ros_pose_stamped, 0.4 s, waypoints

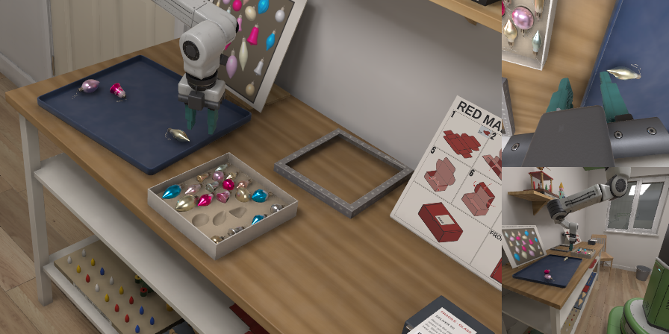R 696 -128 97, 11 7 -99, -53 85 -1, 40. Base. Camera -292 -1285 1087, 57 57 -59, 75 -66 9
pose: {position: {x: 0.6962, y: -0.1282, z: 0.0972}, orientation: {x: -0.275, y: 0.959, z: 0.016, w: 0.064}}
gripper: {position: 0.0399}
base: {forward: 0.0000, left: 0.0000, turn_left: 0.000}

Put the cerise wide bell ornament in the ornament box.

pose: {position: {x: 0.6942, y: 0.0235, z: 0.0969}, orientation: {x: -0.502, y: 0.864, z: 0.016, w: 0.031}}
base: {forward: 0.0001, left: 0.0000, turn_left: 0.000}
